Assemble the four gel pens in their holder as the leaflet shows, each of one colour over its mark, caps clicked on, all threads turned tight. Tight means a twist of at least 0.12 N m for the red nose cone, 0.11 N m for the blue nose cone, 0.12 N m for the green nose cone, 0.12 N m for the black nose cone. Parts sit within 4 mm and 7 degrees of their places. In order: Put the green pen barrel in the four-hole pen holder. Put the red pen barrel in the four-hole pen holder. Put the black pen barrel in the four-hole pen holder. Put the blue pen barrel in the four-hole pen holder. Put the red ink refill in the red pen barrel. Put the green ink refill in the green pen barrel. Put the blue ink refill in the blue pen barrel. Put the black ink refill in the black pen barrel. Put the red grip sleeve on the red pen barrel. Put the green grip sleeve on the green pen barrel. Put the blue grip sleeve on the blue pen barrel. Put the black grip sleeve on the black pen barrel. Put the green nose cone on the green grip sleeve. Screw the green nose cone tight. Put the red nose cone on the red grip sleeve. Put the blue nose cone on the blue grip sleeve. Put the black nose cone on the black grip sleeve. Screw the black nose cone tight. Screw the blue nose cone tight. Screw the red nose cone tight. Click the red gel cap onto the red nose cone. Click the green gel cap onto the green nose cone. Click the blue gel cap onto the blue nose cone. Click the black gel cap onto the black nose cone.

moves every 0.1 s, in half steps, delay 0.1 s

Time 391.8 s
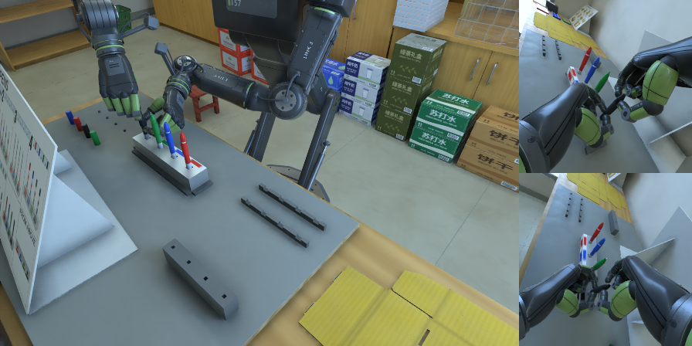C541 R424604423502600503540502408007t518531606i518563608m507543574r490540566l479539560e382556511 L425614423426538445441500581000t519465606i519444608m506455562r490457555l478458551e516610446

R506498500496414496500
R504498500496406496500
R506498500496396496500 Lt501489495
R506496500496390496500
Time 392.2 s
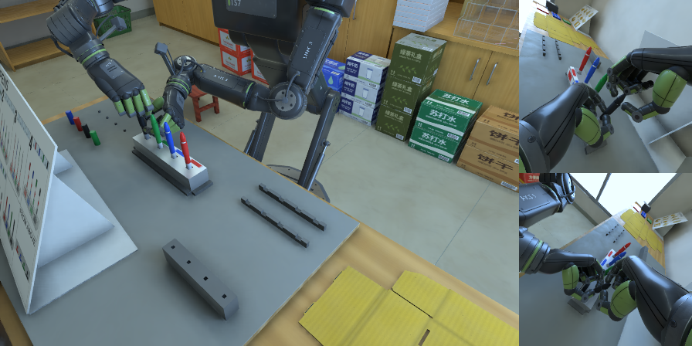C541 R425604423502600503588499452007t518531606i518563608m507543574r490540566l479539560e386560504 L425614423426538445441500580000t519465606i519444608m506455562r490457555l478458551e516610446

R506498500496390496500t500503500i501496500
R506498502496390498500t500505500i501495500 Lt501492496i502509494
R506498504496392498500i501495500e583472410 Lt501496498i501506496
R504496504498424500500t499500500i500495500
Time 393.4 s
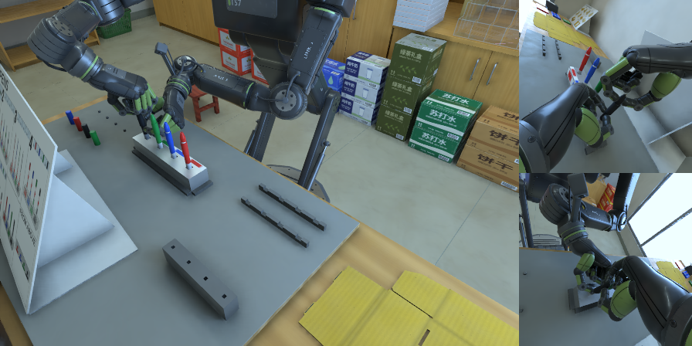C541 R426605423502600503600498504000t517535605i520557608m507543569r490540561l479539556e398560487 L425614423426538445441500581001t519465606i519444608m506455562r490457555l478458551e516610446

R500498500502598502500m500500497l500501498
R500498500502598502500m500500497r500501497l500501498e456494569
R500498502502596504500 Li501506496
R500498502502592504500m500501498r500501498l500501498 Lt501494498i502507496
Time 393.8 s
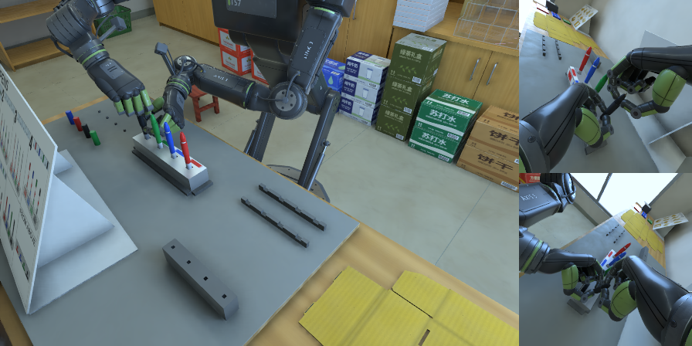C541 R425604423502600503578501437000t517535606i519557608m507544565r490540558l478540553e386560504 L425614423426538445441500581001t519465606i519444608m506455562r490457555l478458551e516610446

R502498502502588502500 Lt501496498i501506496
R504498502502586502500e495508516 Lt501494497i501508495
R504498502504588502500t502508496m500501499r500502499l500501499e506534500 Lt500496498i500506496
R502498500504592502500
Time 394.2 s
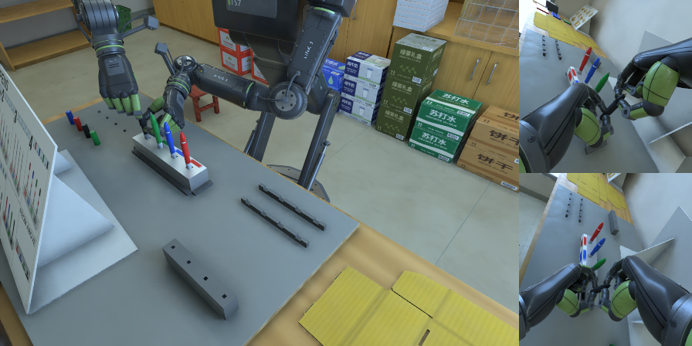C541 R425604423502600503525503403001t517535606i519557608m507545564r490541557l478541551e382558511 L425614423426538445441500580001t518465605i518444608m506455562r490457555l478458551e516610446

R502498500504596504500 Lt501494498i502508496
R504498502504598506500 Lt501493497i502509495
R504498502504598504500e533500436 Lt501492497i502510494
R504498502502580504500 Lt501491496i502512493
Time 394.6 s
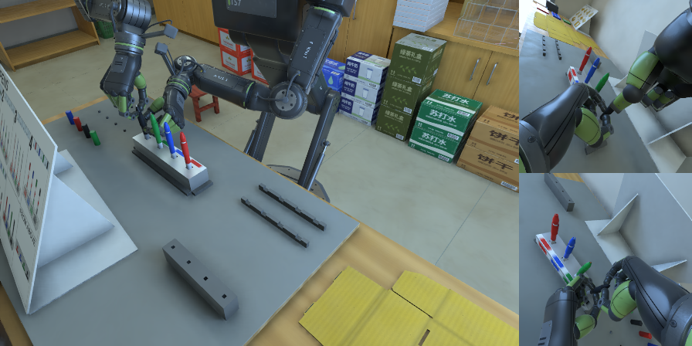C541 R425604424503600503456504410001t517535605i519557608m507545563r490543556l478542551e386562505 L425614423426538445441500580000t519464605i519443608m506455562r490457555l478458551e516610446

R502498500502542504500 Lt501490495i502513492
hold
hold
R502498502502500500500
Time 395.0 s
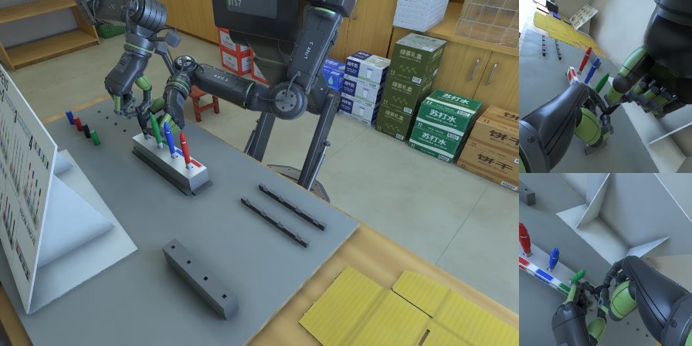C541 R425604423503600503434504425001t517535605i519557608m507545563r490543556l478542551e390562498 L425614422426538445441500580000t519464606i519443609m506455562r490457555l478458551e516610446

Rt501505498i500495497
Rt500501500i500499500
Rt500498500i500502500
Rt500496500i500504500
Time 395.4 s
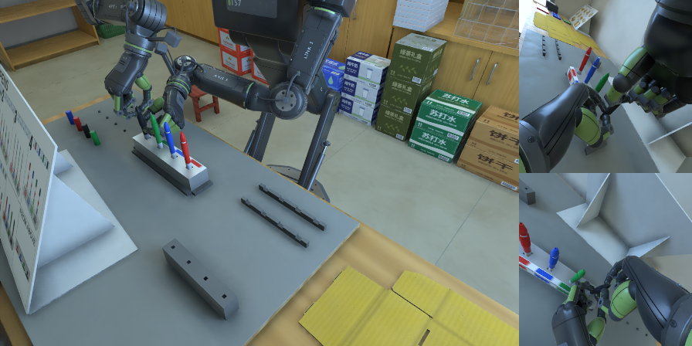C541 R425604424503600503434504425002t517535606i519557608m507545563r490543556l478542551e390562498 L425614422426538445441500581000t519464606i519444609m506455562r490457555l478458551e516610446

Rt500495501i500504500
Rt500497500i500503500
Rt501500500i500503500m500499502r500499502l500499501 Lt501493497i502510494
Rt500501500m500498506r500499504l500498504 Lt500497499i501506496
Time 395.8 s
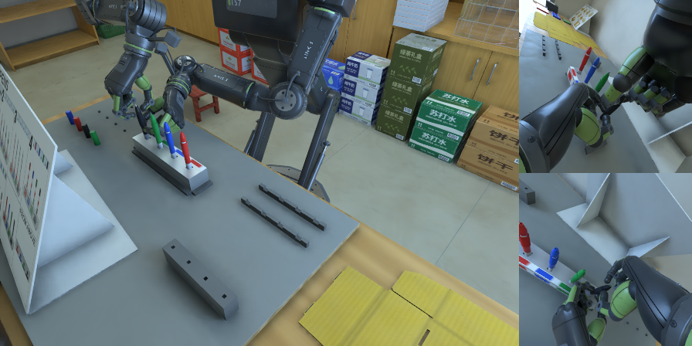C541 R425604424503600503434504425009t517530606i519561608m507545563r490543556l478542551e390562498 L425614423426538445441500581000t518465606i519444609m506455562r490457555l478458551e516610446

Rm500498507l501497504
Ri499500499m500499507r500499506l501499505 Lt500496498
Rm500500505 Li501506496
Ri499500500r500499505l500500503
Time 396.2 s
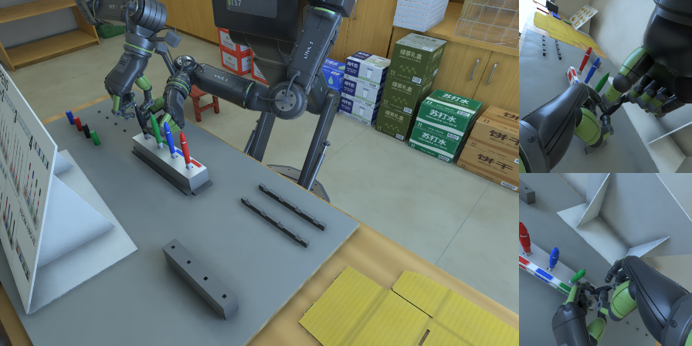C541 R425604424503600503434504425007t517531606i518563608m507543571r490541562l479539556e390562498 L425614423426538445441500581001t518465606i519444608m506455562r490457555l478458551e516610446

Rr500500502
Rr500500502l500500502
Rm500500501
R504498500500482500500e491492511 Lt501493497i501508495m500500501r500500501
R506498498500442500500 Lt501488494i502512492
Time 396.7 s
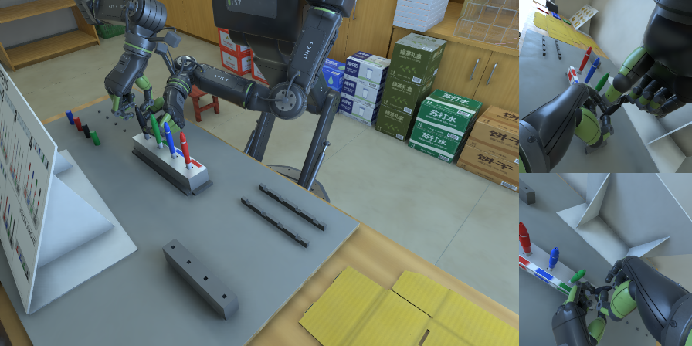C541 R425604424503600503434504425007t517531606i518563608m507543573r490540566l478539559e390562498 L425614423426538445441500581001t518465606i519444608m506455562r490457555l478458551e516610446

R504498496500412500500
R504498498498400498500e470492554 Lt502486493i503513491
R502498500496400496500 Lt502484491i504516489
R502498500496406494500e484486531 Lt502481489i504518487
